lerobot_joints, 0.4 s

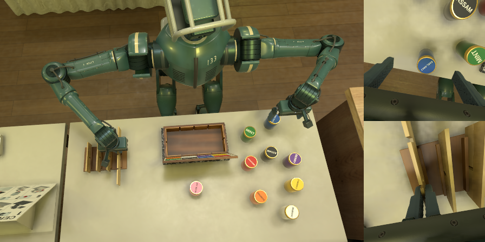R joints 116 76 -123 119 -88 81 -139, 372 -347 804, -1 0 -100, 0 -100 0, 6. L joints 144 87 -125 128 104 -103 42, 308 359 918, 0 0 -100, 0 -100 0, 110. Torso joints 257. Base. Camera 682 -86 1929, -36 2 -93, 7 100 0
{"right_j1.pos": 116.1, "right_j2.pos": 76.0, "right_j3.pos": -123.1, "right_j4.pos": 118.8, "right_j5.pos": -88.1, "right_j6.pos": 80.6, "right_j7.pos": -139.2, "right_grip.pos": 6, "left_j1.pos": 143.9, "left_j2.pos": 87.1, "left_j3.pos": -124.7, "left_j4.pos": 128.0, "left_j5.pos": 103.9, "left_j6.pos": -103.5, "left_j7.pos": 41.8, "left_grip.pos": 100, "t1.pos": 256.9, "forward.pos": 0.0, "left.pos": 0.0, "turn_left.pos": 0.0}

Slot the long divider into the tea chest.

{"right_j1.pos": 116.9, "right_j2.pos": 76.1, "right_j3.pos": -122.3, "right_j4.pos": 119.0, "right_j5.pos": -87.3, "right_j6.pos": 81.8, "right_j7.pos": -138.9, "right_grip.pos": 0, "left_j1.pos": 143.9, "left_j2.pos": 87.2, "left_j3.pos": -124.7, "left_j4.pos": 128.0, "left_j5.pos": 103.9, "left_j6.pos": -103.5, "left_j7.pos": 41.8, "left_grip.pos": 100, "t1.pos": 257.0, "forward.pos": -0.2, "left.pos": -0.2, "turn_left.pos": 0.0}
